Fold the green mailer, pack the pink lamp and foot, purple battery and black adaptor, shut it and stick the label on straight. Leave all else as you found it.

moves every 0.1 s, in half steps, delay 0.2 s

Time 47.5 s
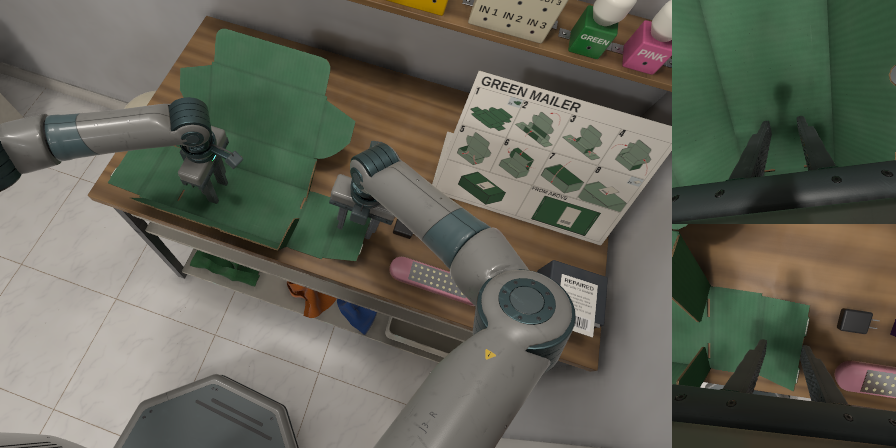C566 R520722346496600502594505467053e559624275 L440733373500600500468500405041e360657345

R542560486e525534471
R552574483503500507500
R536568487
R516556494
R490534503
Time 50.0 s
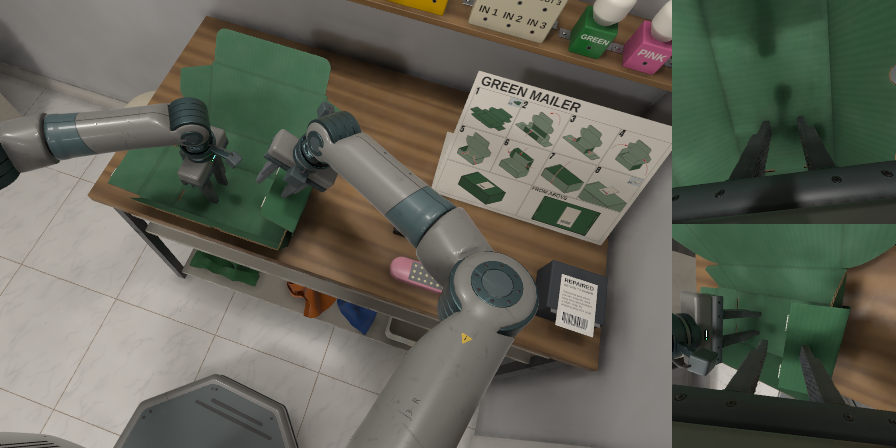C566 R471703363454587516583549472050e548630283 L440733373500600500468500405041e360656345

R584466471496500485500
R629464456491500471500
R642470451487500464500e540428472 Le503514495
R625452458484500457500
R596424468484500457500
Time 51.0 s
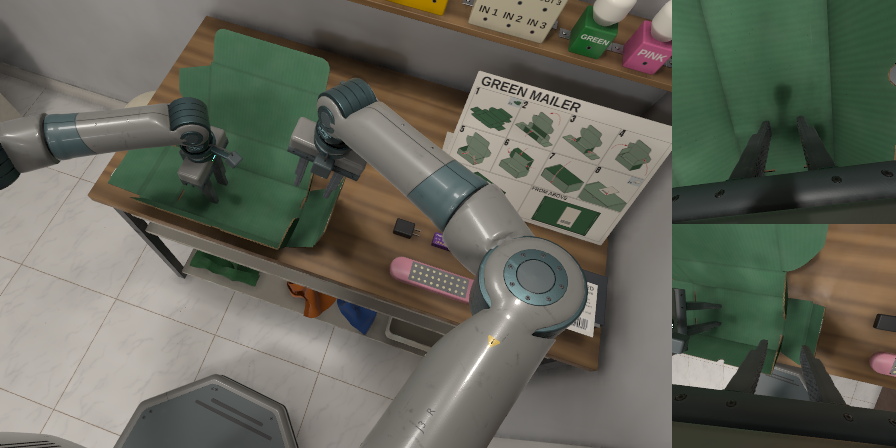C566 R497689354482598506593519468050e554609279 L440733373500600500468500405041e360656345

hold
hold
R472500512497500493520 L494488498
R443500521496500488500 L488448496
R415500530495500482500 L482408495
R407496527495500479500e392482570 L479374495
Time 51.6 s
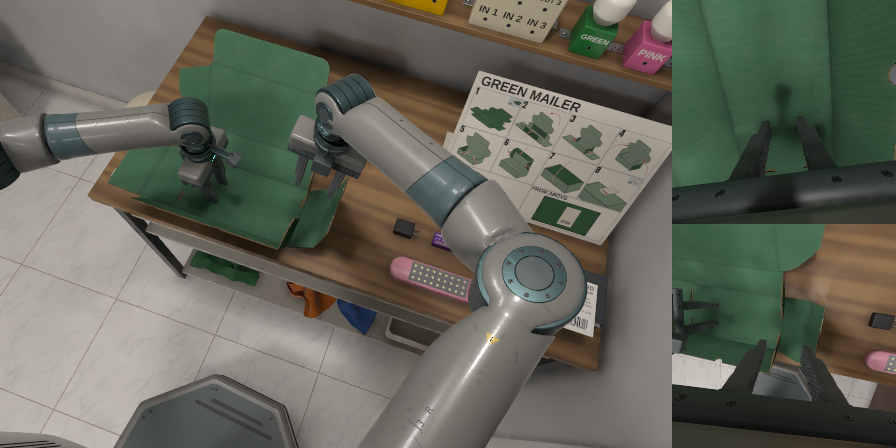C566 R496689355485599505593516468070e550608282 L439733373500600500468500405041e359656346

R406494526495500479500e384484567 L479368492
R414498525494500481500e383492562 L483376493
R438500518e412500545 L489414495
R469502510 L495454497
R490500503501500498500
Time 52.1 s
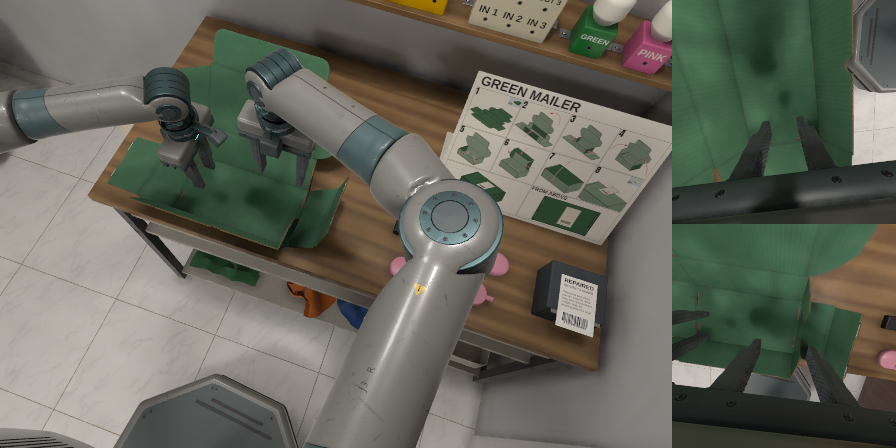C566 R477688361498600500595502468070e528605295 L435709373500600501468501405041e354644348

hold
hold
R500498497
hold
hold
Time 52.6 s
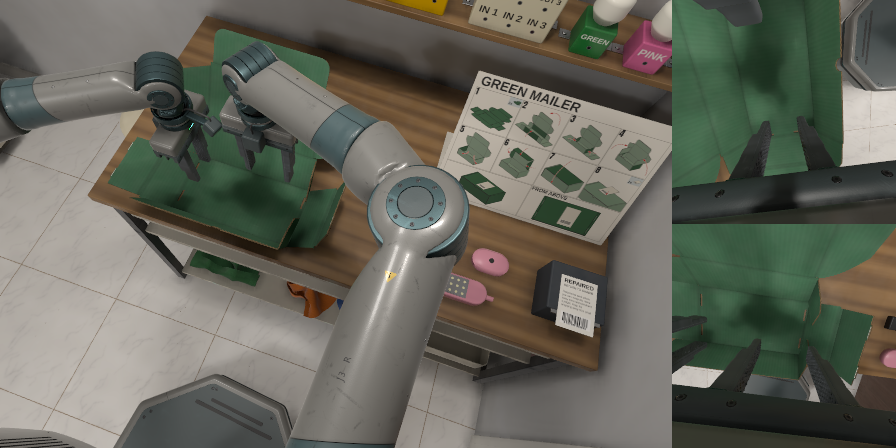C566 R475689362500600500595500468070e526604296 L435706372500600500468500405041e354644348

R502498494 L501500498
hold
R502496494
hold
hold
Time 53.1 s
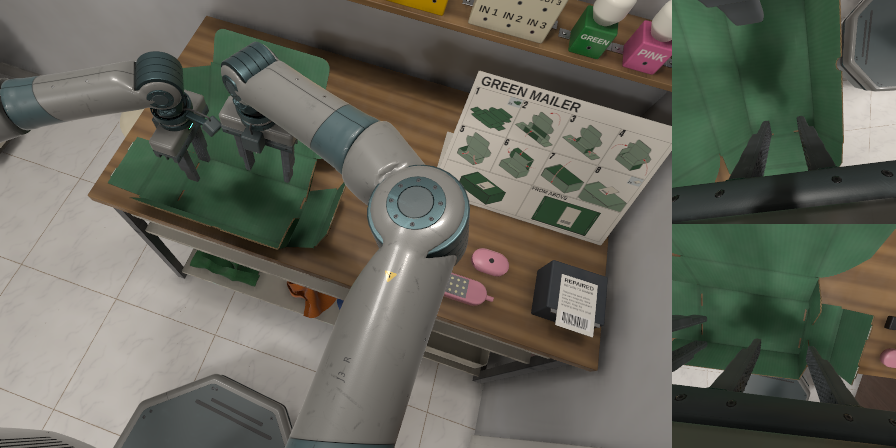C566 R475689362500600500595500468070e527604296 L435706373500600500468500405041e354644348

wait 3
Re495508504 Le503502502
Re494512501 L500496497e503504502
Re494514501 Le504510505
R500496497
Re496520499 Le505518503
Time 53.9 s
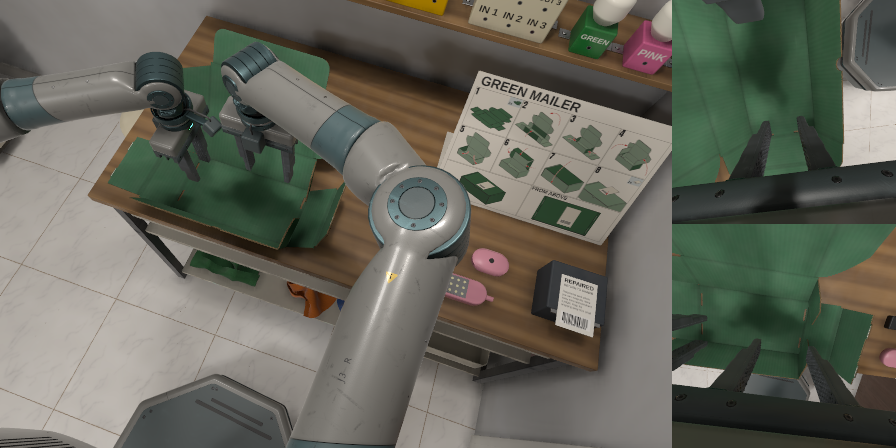C566 R475689362500600500595500468070e527604295 L435706373500600500468500405041e353644349

Re496524499 L501496498e507522505
Re496530499 Le507528505
Re494528498 Le508528506
Re494528498 Le508528506
Re492530497 Le508528506
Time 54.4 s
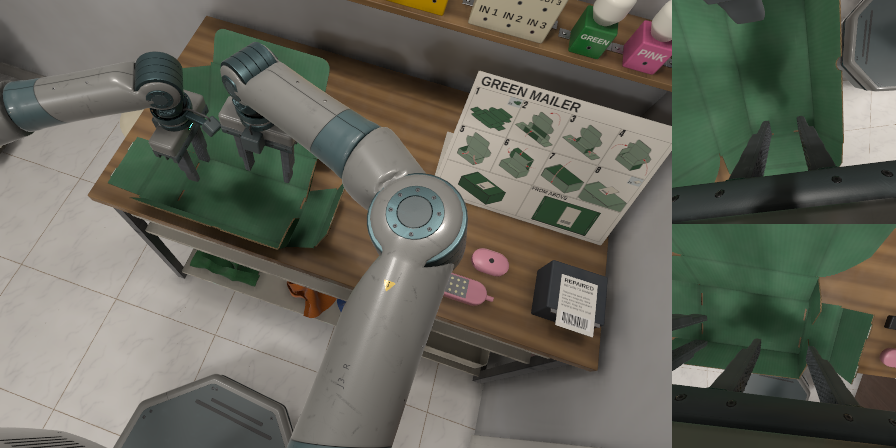C566 R475689362500600500595500468070e527608295 L435706373500600500468500405041e353647349

Re492530497 Le508528506
Re492532497 Le508530506
R502498497e491532499 Le508530506
Re490532497 Le508530506
Re490532497 Le509530504
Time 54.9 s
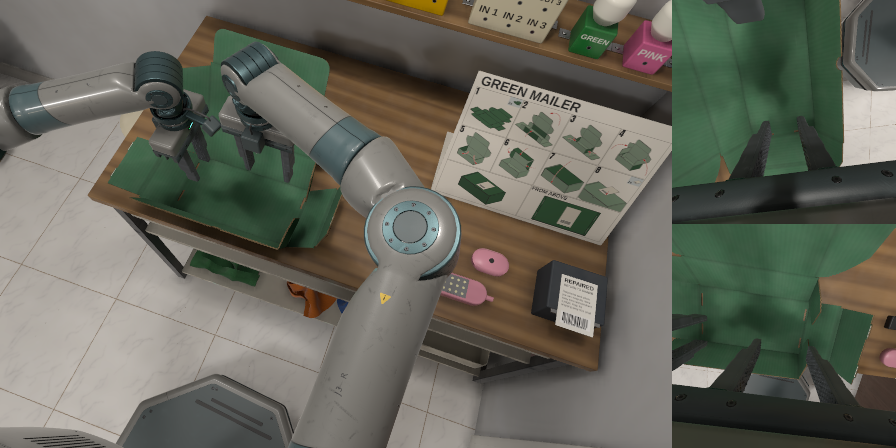C566 R475688362500600500595500468070e526612294 L435706373500600500468500405041e354653351

Re488532499 Le509528504
Re488530499 Le509528504
Re488528499 L501498498e509524504
Re490526500 Le508522503
R501500498e490522500 L500500497e508518503
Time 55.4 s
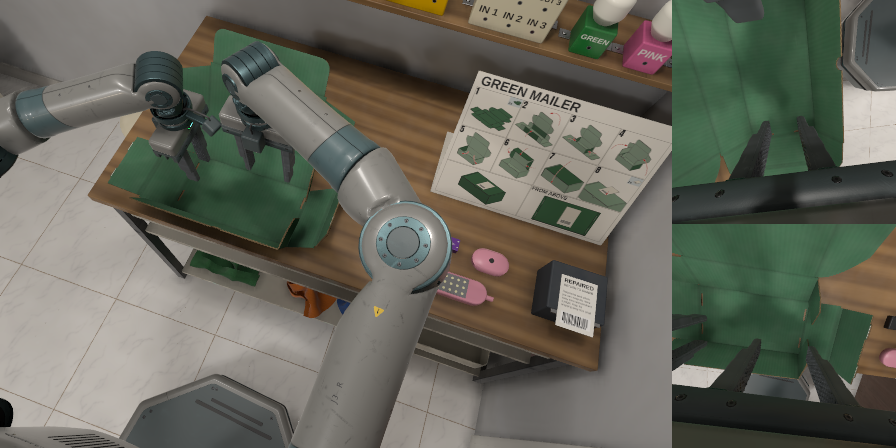C566 R475688362500600500595500468070e525618292 L435706373500600500468500405041e355658351

Re492520501 Le506516499
hold
hold
hold
hold
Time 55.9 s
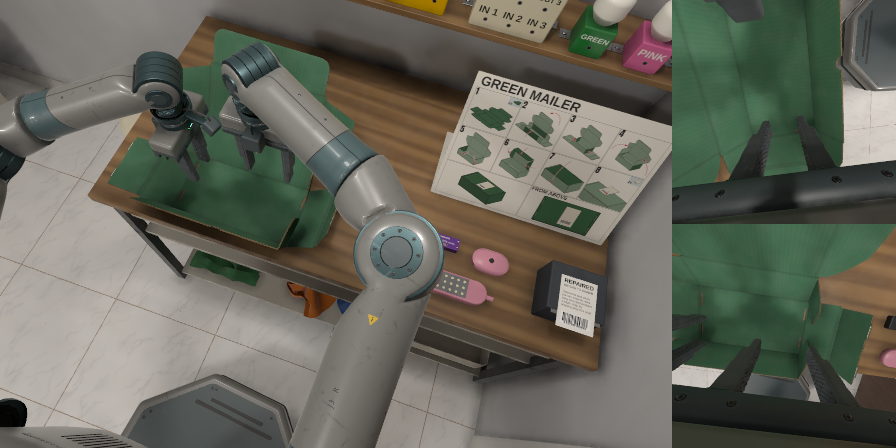C566 R475689362500600500595500468070e524621292 L435706373500600500468500405041e356662352

R496554499 L475498487490482493460e463494493
R490606500 L446496476480460483500e419496482
R487654501 L417494468471440475500e372504466
R489660502 L402492465466430471500
R496650499 L396490463463426469500
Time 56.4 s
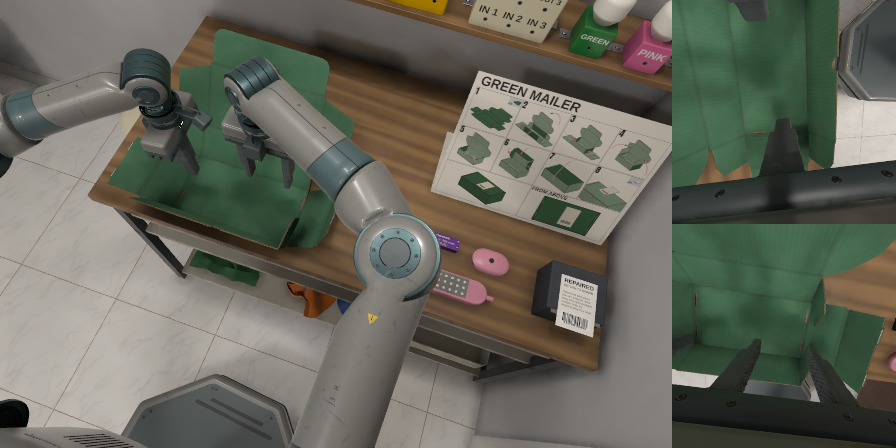C566 R474699362500600500595500468070e524625293 L430706371505600495480496402000e351661351

R500632497 L395488465461424468500
R501606496 L394486467463424466500
R500582497e493550510 L395488468463424469500
R500558497 L402496465462424471500
R501542498 L413508463459426471500
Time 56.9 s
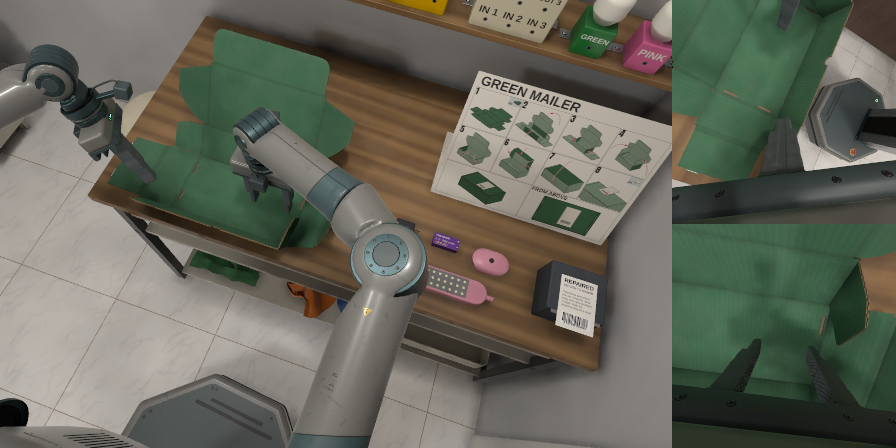C566 R473727362500600500595500468070e525642296 L409704364535592481528470409000e319665337

R501534498 L431524456453430477500
R501532498 L447540453445432481500
R501530498 L467554453438436483500
L486568461440440484500
L515590482453458487500
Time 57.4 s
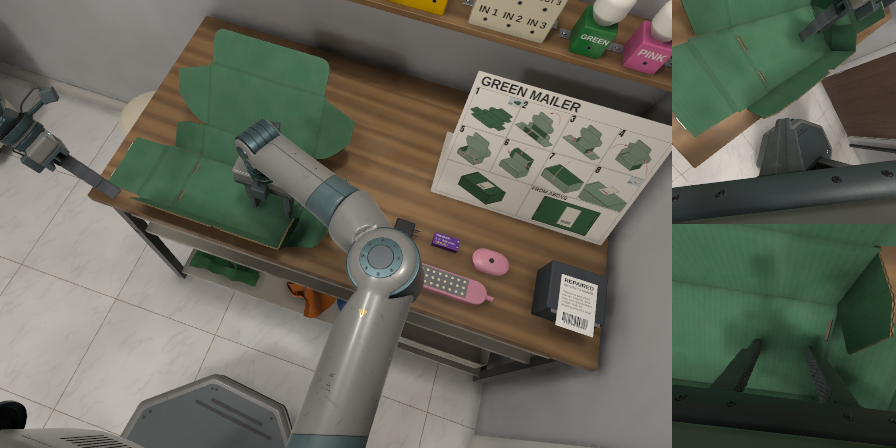C566 R473733362500600500595500468070e524647297 L392709354562575478560436452000e290663311

L543604508472476488500
L557584558
L562548600496498495500
L570510608
L584490589
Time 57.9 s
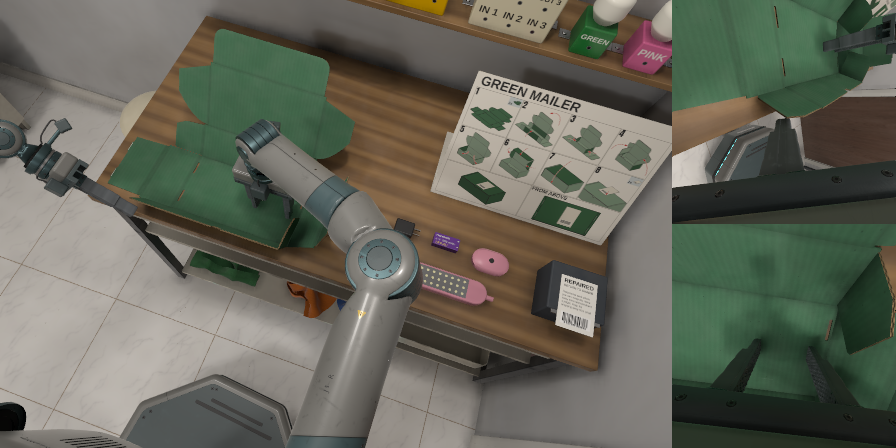C566 R473733362500600500595500468070e524647297 L399726359573564475561423479000e293671314

L603484548e574524565
R501530498 L615484510
L612498466502498501500
L598510434
L567514437
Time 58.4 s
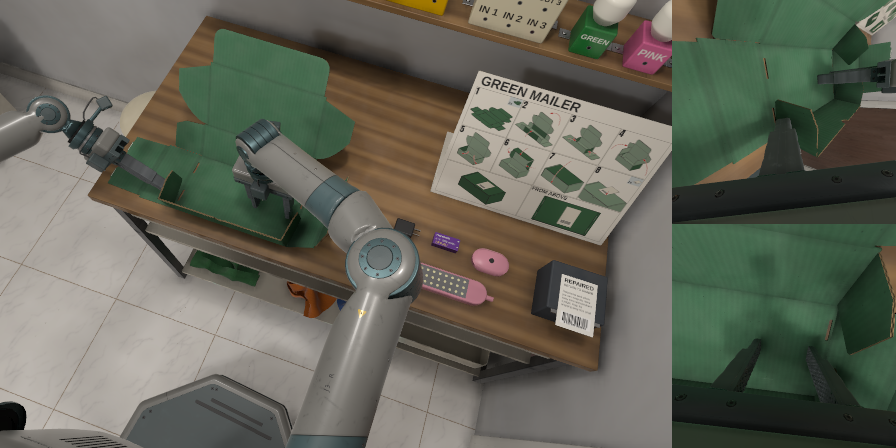C566 R473733362500600500595500468070e524647297 L416725369573564475561423479000e306677326

L532508461
L487494515
L449482562
L417472593
L400472610501500498500e501482506
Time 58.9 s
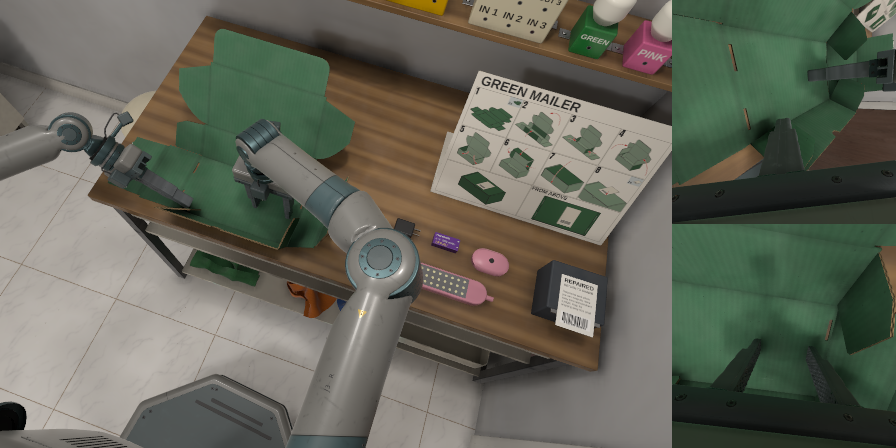C566 R473733362500600500595500468070e524647297 L425726363573564476561423479000e309679328

L406494637513500495500
L422516663526500491500
L446524670527500492500
L465518661
L496506641
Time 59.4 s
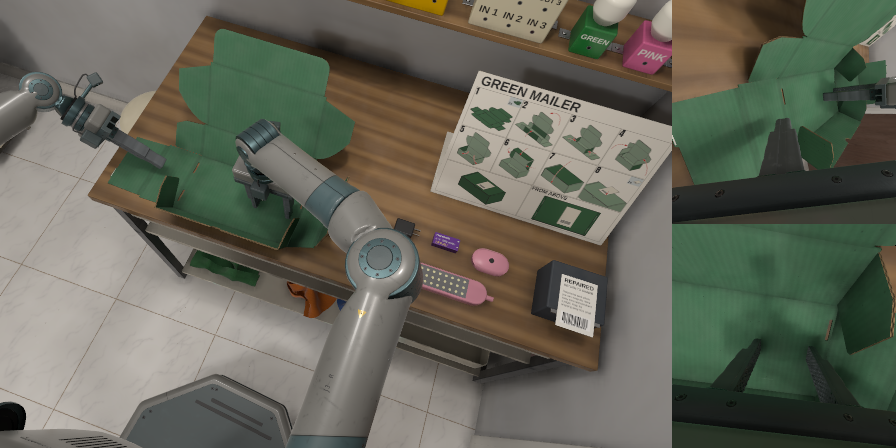C566 R473733362500600500595500468070e524647297 L406725393575563482557423472000e314679331

L528502623
L573504591
L603508556e621492551
L583508500e537504514
L535506451e451508480
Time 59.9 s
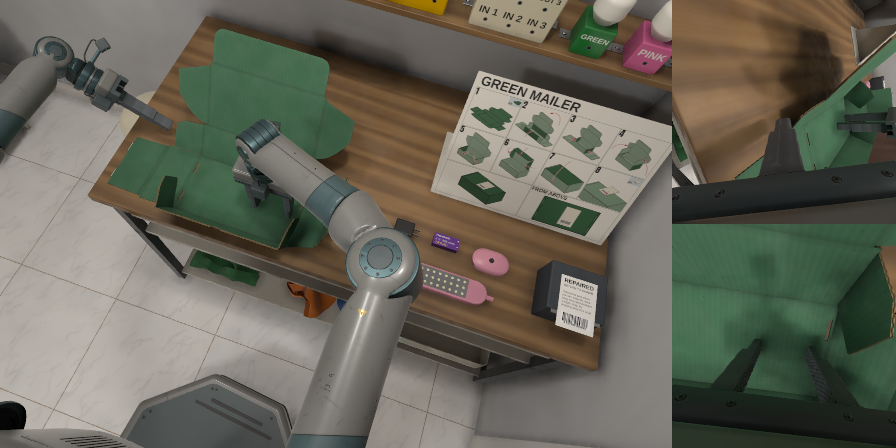C566 R473733362500600500595500468070e524647297 L412726416576563483557423470000e340679345

L488502416e388512450
L484494398e382506446
L504482390e398502447
L542476400e435494467
L576476414
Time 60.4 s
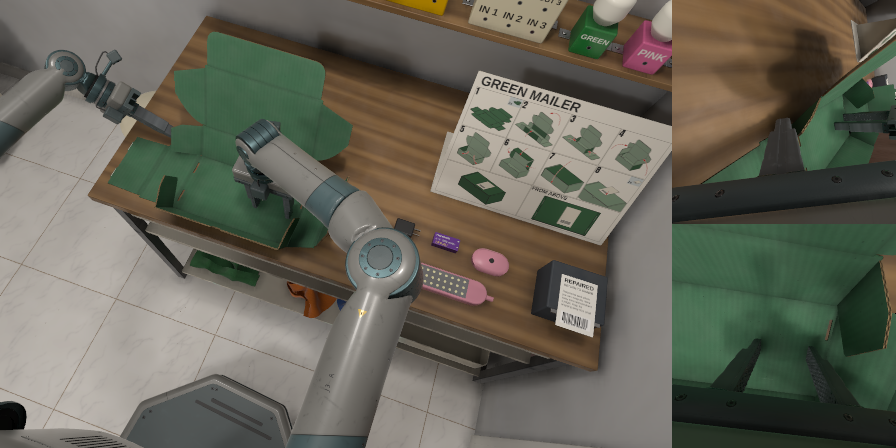C566 R473733362500600500595500468070e524647297 L415726404575564485558424469000e328680340

L604494443
L618514475
L603524499
L569522510
L509502504
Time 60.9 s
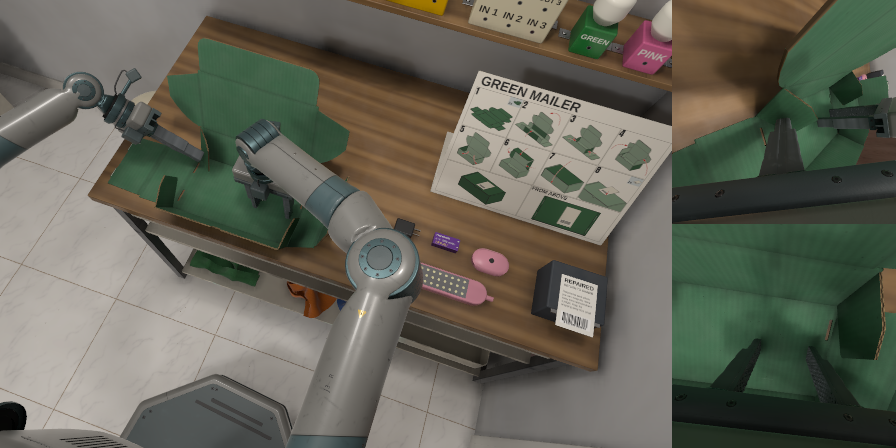C566 R473733362500600500595500468070e524647297 L432724391575564485558424469000e323681337

L446480489
L394464484
L361458485e404468452
L361470492502500514500e420456461
L374488502505498535500e449446479
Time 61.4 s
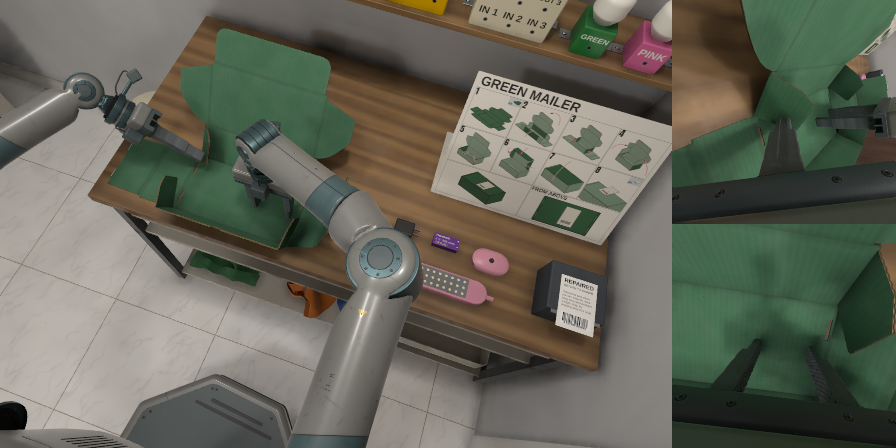C566 R473733362500600500595500468070e524647297 L427723390576564485558424469000e323681337

L391504506508498557500e478442497
L395512509510496569540e499442512
L396514512511496574540
L393512513511496574535
L395510514511494571500
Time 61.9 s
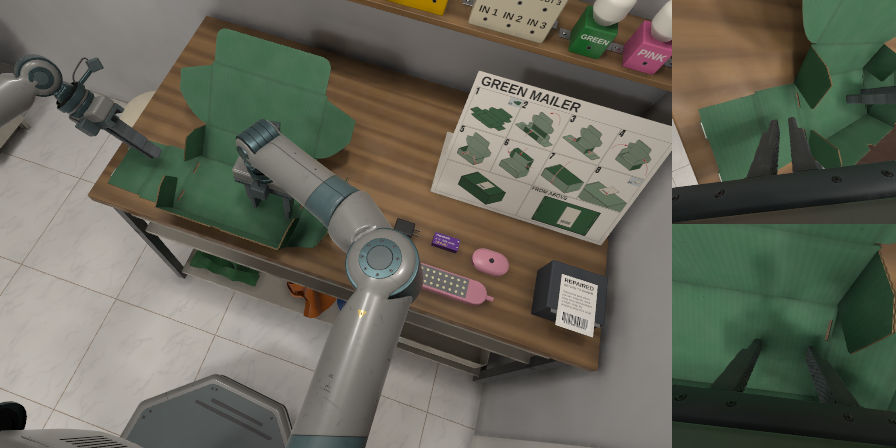C566 R473733362500600500595500468070e524647297 L402721391554583489577446467030e312671332

L400506513510494569500
L423504512508496555500
L455500508505498535500
hold
hold
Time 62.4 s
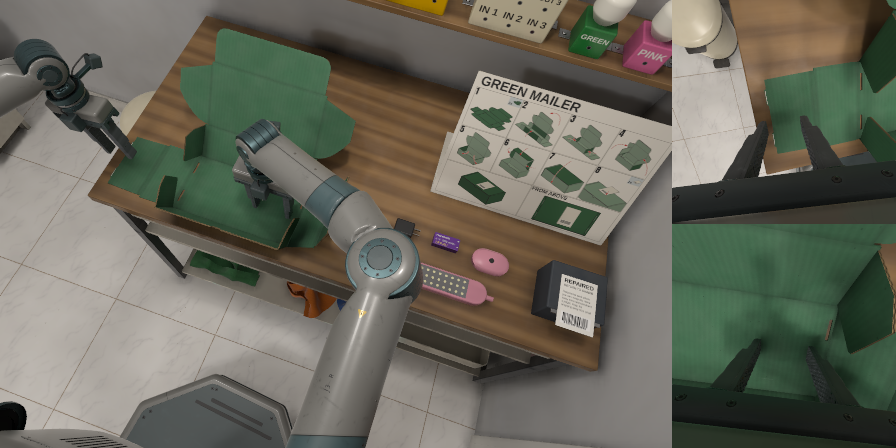C566 R473733362500600500595500468070e524647297 L381723393510599497594489468050e315663335

hold
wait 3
L504502501
hold
hold
hold
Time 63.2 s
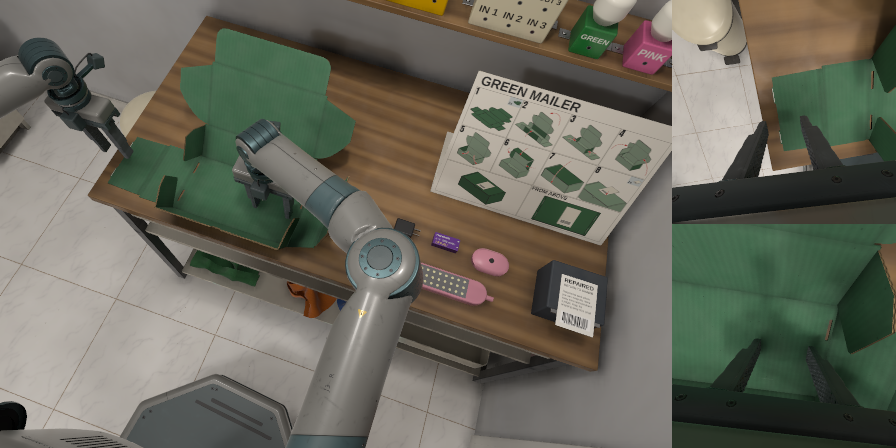C566 R473733362500600500595500468070e524647297 L381723393508600497594492468050e316663336

L503504500
L510528500
L518552498500502500500
L521560498
L517550497
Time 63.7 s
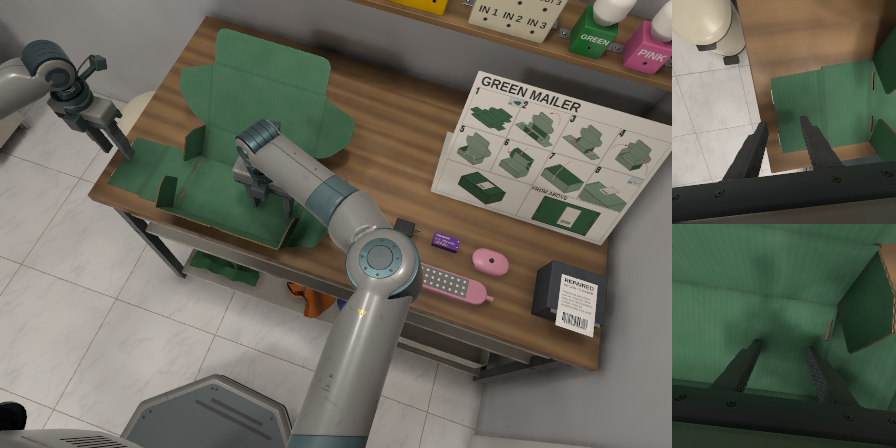C566 R473733362500600500595500468070e524647297 L382725393508600497594492468050e316663336

L512532496
L511520495
L515508496
L519506494e508494506
L522504493e510494507
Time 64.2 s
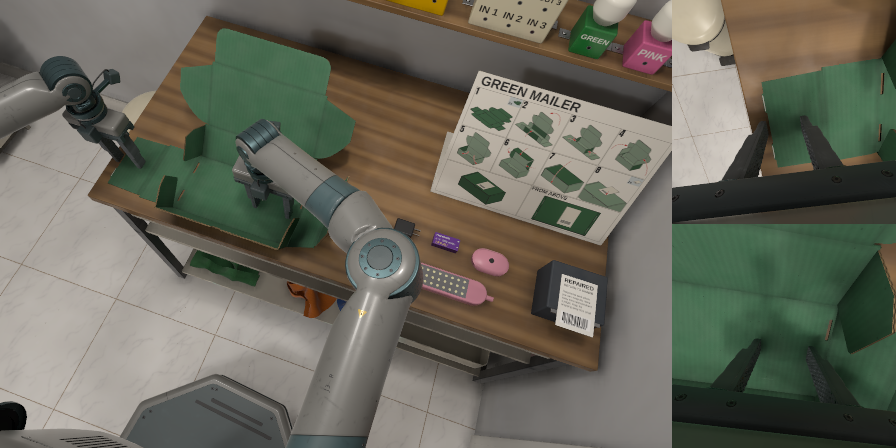C566 R473733362500600500595500468070e524647297 L384733393508600497594492468051e318667337

L520502492e507496505
L516500494e507502505
L516496494
L516488494
L517478493
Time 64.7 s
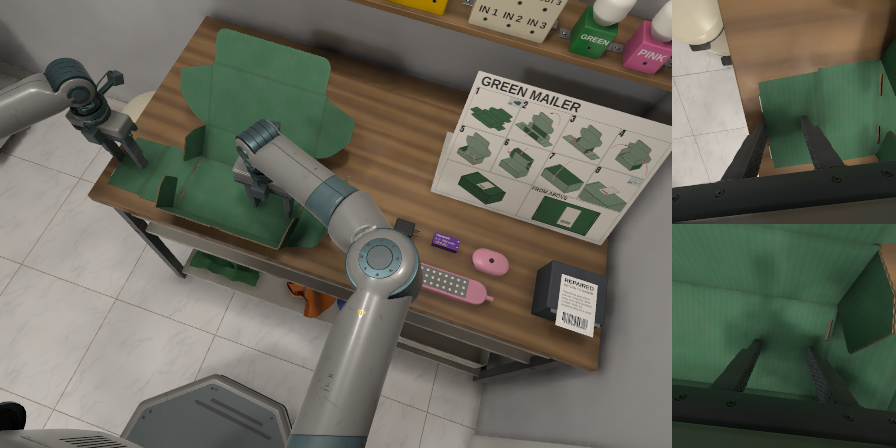C566 R473733362500600500595500468070e524647297 L386733392506600498595494468053e319666337

L523466492
L530458489
L538450488498502496507
L546446483
L553450481
